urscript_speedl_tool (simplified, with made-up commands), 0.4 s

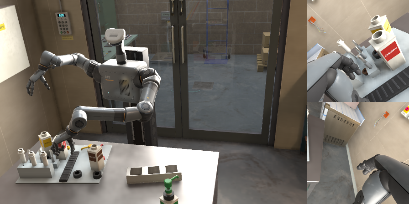R -786 763 1862, 1 100 0, -78 0 -62, 96, tips 17 -13 122, 29 106 123, 6 107 125, -18 107 121. L -527 916 1372, -4 100 -4, 100 4 -1, 56, tips 17 -10 124, 27 -82 125, 6 -82 124, -13 -40 66. Base. Camera 1906, -3 43 90, 100 7 0

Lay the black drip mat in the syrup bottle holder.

right: speedl(in_tool([0.000, 0.000, 0.000, 0.00, 0.00, 0.00]), a=5)
right: rq_move(0)
right: set_thumb([0.000, 0.000, 0.000])
right: set_index([0.000, 0.000, 0.000])
right: set_middle([0.000, 0.000, 0.000])
right: set_ring([0.000, 0.000, 0.000])
left: speedl(in_tool([-0.017, -0.005, 0.111, 0.02, -0.05, 0.05]), a=5)
left: rq_move(112)
left: set_thumb([0.000, 0.005, -0.001])
left: set_index([0.000, -0.010, 0.003])
left: set_middle([0.000, -0.010, 0.003])
left: set_ring([0.000, 0.000, 0.003])
set_base([0.000, 0.000, 0.000])
